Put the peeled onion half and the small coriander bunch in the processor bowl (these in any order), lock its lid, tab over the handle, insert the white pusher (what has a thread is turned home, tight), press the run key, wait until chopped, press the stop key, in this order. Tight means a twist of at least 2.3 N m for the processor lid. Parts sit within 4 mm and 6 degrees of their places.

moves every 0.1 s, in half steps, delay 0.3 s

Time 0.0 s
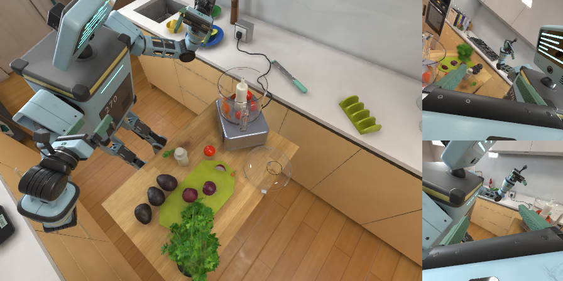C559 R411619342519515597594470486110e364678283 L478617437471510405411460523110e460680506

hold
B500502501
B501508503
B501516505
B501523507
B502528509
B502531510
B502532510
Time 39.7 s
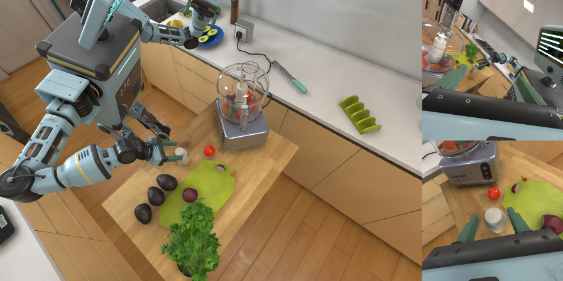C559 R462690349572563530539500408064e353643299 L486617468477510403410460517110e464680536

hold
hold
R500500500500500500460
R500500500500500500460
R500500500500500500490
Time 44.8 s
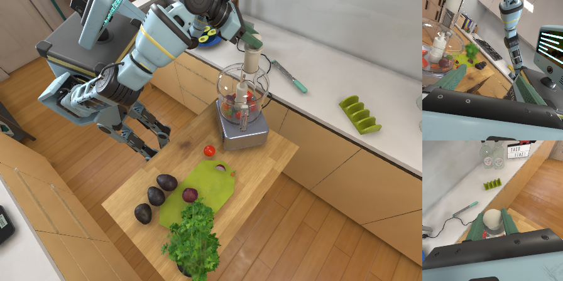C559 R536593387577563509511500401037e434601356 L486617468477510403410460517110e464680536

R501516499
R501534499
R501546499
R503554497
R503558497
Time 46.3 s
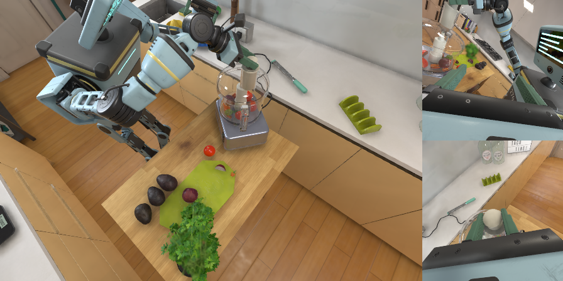C559 R535611387578562509511500401037e434610345 L485617469477510403410460517110e464680536

hold
hold
hold
hold
R490494499
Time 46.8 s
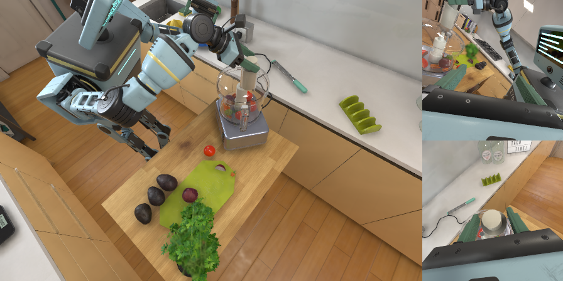C559 R536612387578562509511500401060e434610344 L486617468477510403410460517110e464680536

R474488498
R452484493
R437486488500500500460
R433500484501498499460
R437524482501498499460
R447556478500496500463
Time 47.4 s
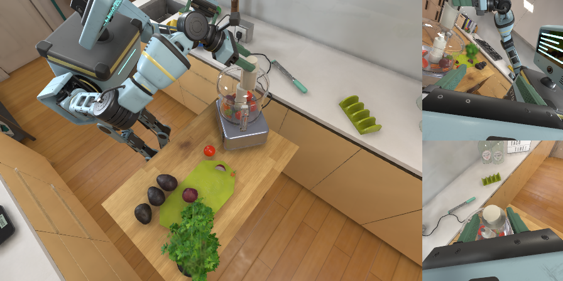C559 R530610386578562509511500401060e431609341 L486617469477510403410460517110e464680536

R458578474501496499500
R467592474501494499500
R469598474500494497500
R468598476500496497500e459552450
R467600477501496499500e458552455
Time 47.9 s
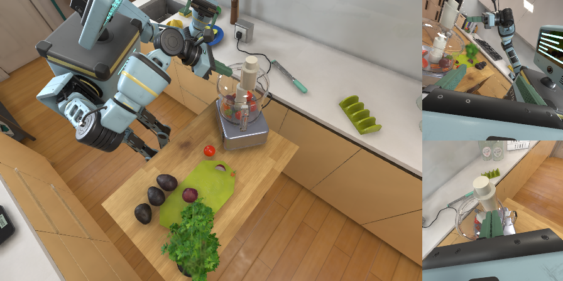C559 R515619381579561511513500401000e421615325 L486617468477510403410460517110e464680536

R468598478501496499500e458552460
R470602480500496497500e456550465
R468596481501496496500
R468602481
R470602483500498497500
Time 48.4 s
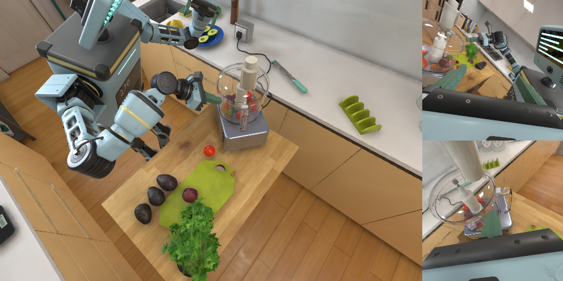C559 R506646374580559515518500402000e411631311 L486617468477510403410460517110e464680536

R470600485500498494500
R470600485501498496500e460548484
R476598488e469544490
R494592495500500497500e490542499
R516582501500500497500
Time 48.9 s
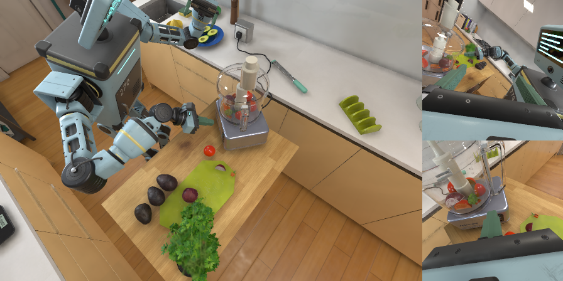C559 R497673370582555517520500402000e399645305 L486617468477510403410460517110e463680536

R526558505
R526534505
R514516502
hold
hold
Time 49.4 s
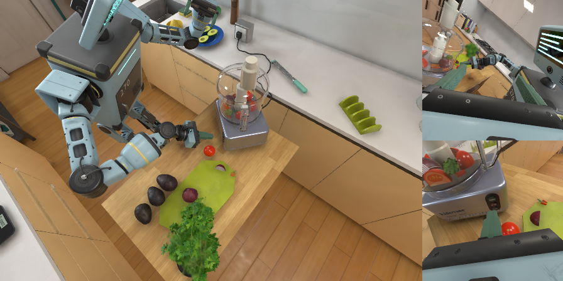C559 R497695369583553518521500402000e397656305 L486617468477510403410460517110e464680536

hold
hold
R504500501
R510502501
R520502502
R527504503
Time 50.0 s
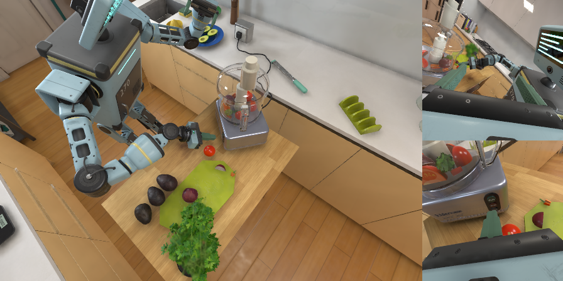C559 R499697369583553518521500402000e399657306 L486617468477510403410460517110e464680536

R531504505
R528504505
R521502504
R514500502e511492505
hold
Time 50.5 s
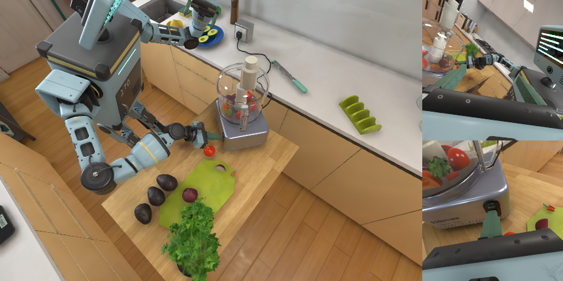C559 R505698370583553518521500402000e403658308 L486617468477510403410460517110e464680536

R510498501
hold
hold
R508500500501500499500
R510500501
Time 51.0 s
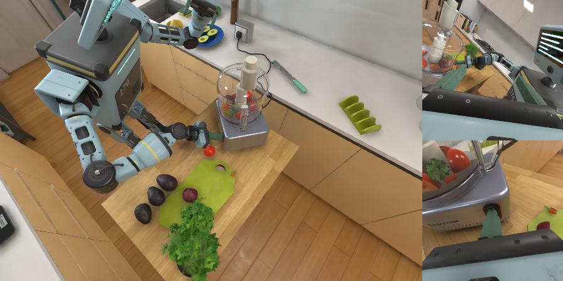C559 R507699370582554518521500402000e405657309 L485617468477510403410461517110e464680536

hold
hold
hold
hold
R506500500
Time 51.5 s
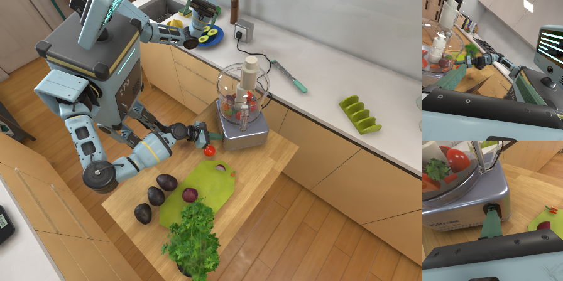C559 R507699370582554518521501402000e405657309 L485617468477510403410461517110e464680536

R501500499
R491502497
R483504498
R481510496
R484516496
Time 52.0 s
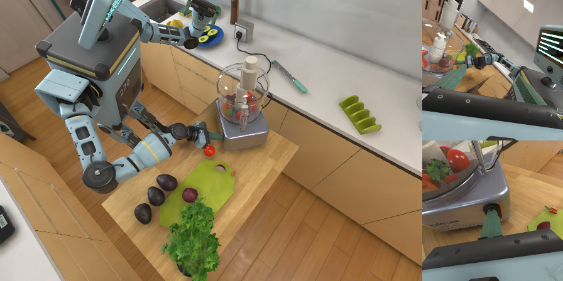C559 R506699370583553518521501402000e405657309 L486617468477510403410460517110e464680536

R489520498
R494520500
R499514499
R500510500
hold
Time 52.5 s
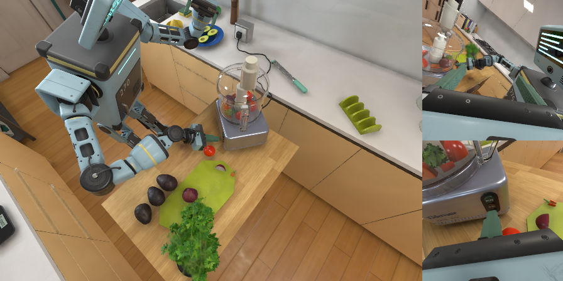C559 R502702369583553518521500402000e402659308 L486617468477510403410460517110e464680536

hold
hold
hold
hold
hold
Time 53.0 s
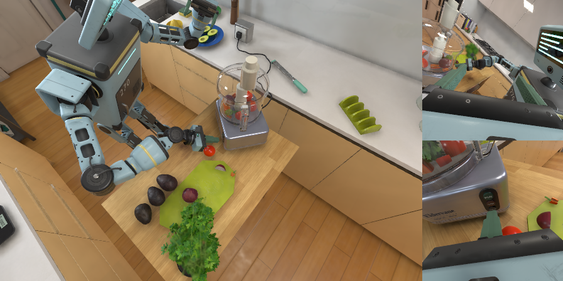C559 R502704369583553518521500402000e401661308 L486617468477510403410460517110e464680536

hold
hold
hold
hold
hold
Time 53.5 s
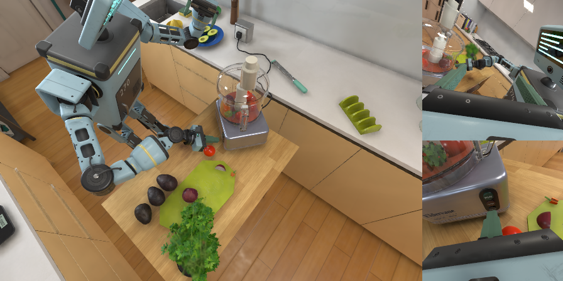C559 R502704369583553518521500402000e401661308 L486617468477510403410460517110e464680536

hold
hold
hold
hold
hold
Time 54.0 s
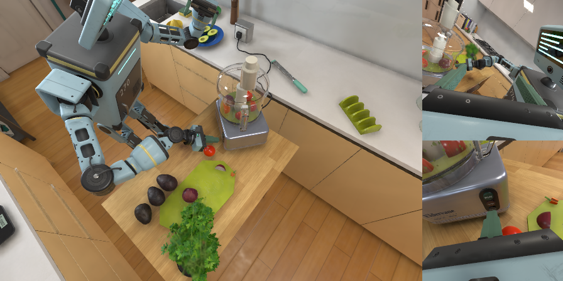C559 R502704369583553518521500402000e401661308 L486617468477510403410460517110e464680536

hold
hold
hold
hold
hold
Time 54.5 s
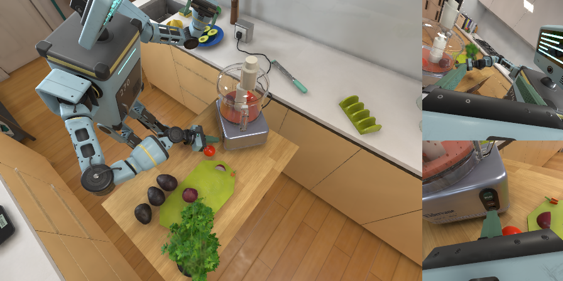C559 R502704369583553518521500402000e401661308 L486617468477510403410460517110e464680536

hold
hold
hold
hold
hold
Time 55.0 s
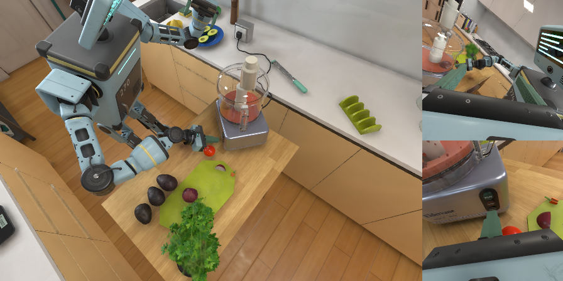C559 R502704369583553518521500402000e401661308 L486617468477510403410460517110e464680536

hold
hold
hold
hold
hold
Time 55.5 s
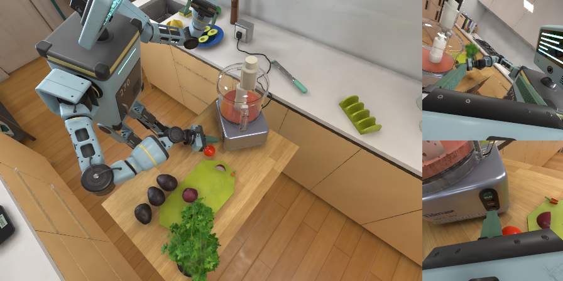C559 R502704369583553518521500402000e401661308 L486617468477510403410460517110e464680536

hold
hold
hold
hold
hold
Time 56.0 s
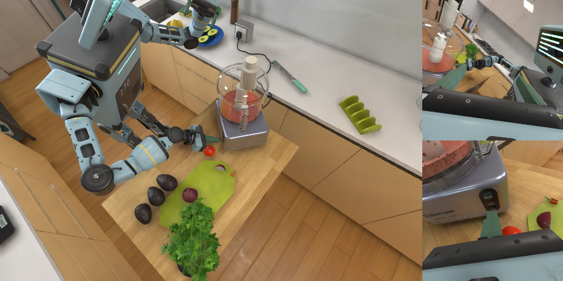C559 R502704369583553518521500402000e401661308 L486617468477510403410460517110e464680536

hold
R507500501
R514502502
R519500504499498501500
R521500504
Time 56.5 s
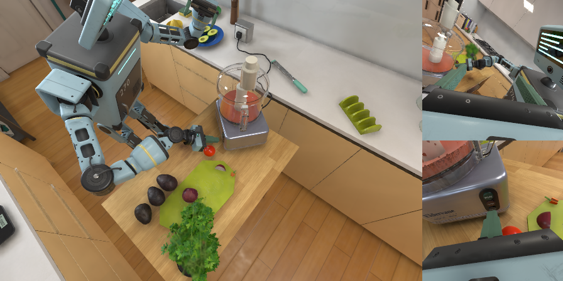C559 R502704369583553518521500402000e401661308 L486617468477510403410460517110e464680536

R517500502
R509502503
R507498501
hold
hold
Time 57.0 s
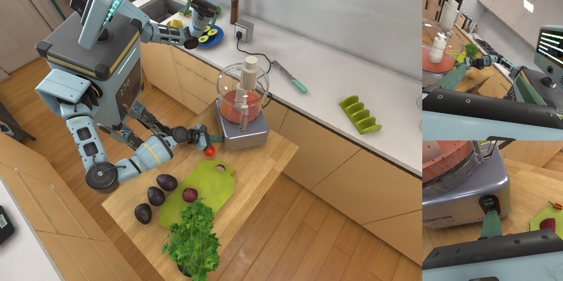C559 R506704370582554518522500402000e405661310 L485617468477510403410460517110e464680536

hold
hold
hold
hold
R499496499
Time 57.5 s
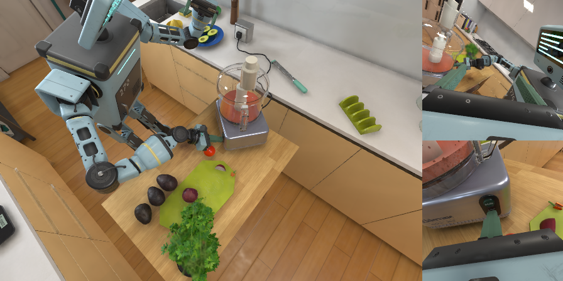C559 R506704370582554518522500402000e405661310 L485617468477510403410460517110e464680536

R490490496e491490492
R473480494e478484485
R457464490500500500540e465480478
R450444489500500500540e460468476
R450430489500500500540e460460476
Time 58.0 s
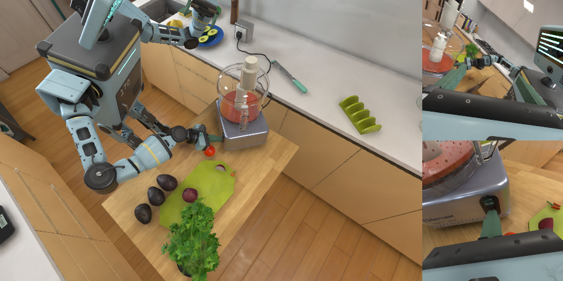C559 R505703370582554518522500402000e404660309 L486617468477510403410460517110e464680536

R456414492499500499540e461452477
R459412491500500500540
R466420493500500500528
R473438494
R481458496
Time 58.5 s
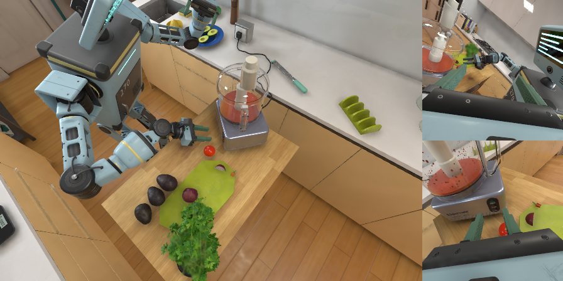C559 R493687367583554518522500402043e394651303 L486617468477510403410460517110e464680536

R490474499
R496488499
hold
hold
hold
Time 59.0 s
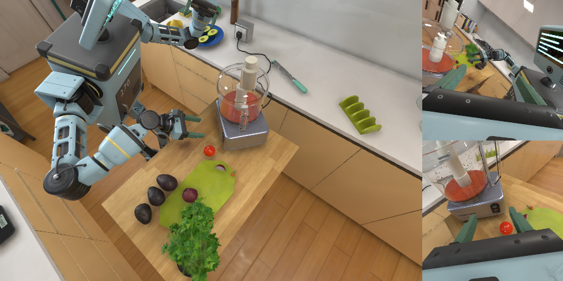C559 R487672366583553518522500402071e388644301 L486617468477510403410460517110e464680536

hold
hold
hold
hold
hold
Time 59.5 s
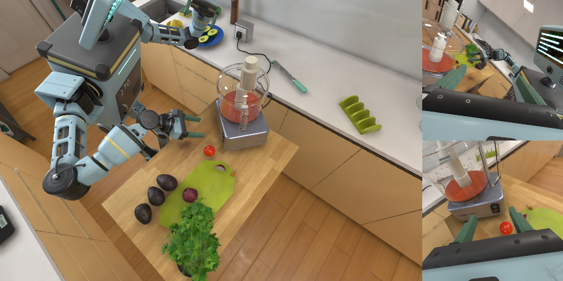C559 R487672366583554518522500402071e388644301 L486617468477510403410460517110e464680536

hold
hold
hold
hold
hold
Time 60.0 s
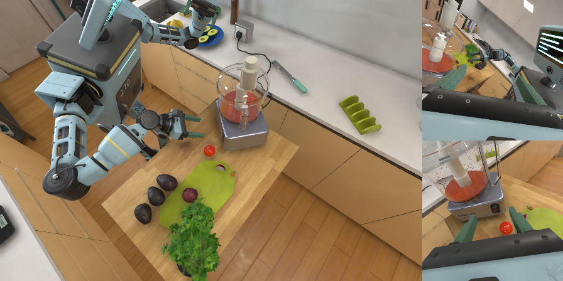C559 R487672366583554518522500402071e388644301 L486617468477510403410460517110e464680536

hold
hold
hold
hold
hold
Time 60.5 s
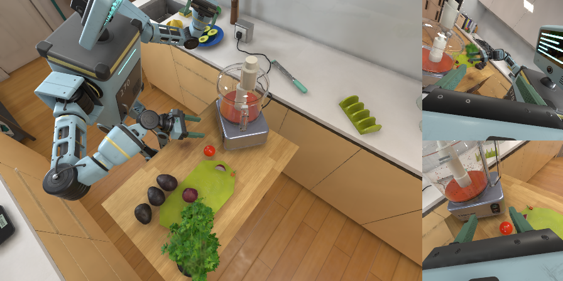C559 R487672366583554518522500402071e388644301 L486617468477510403410460517110e464680536

done
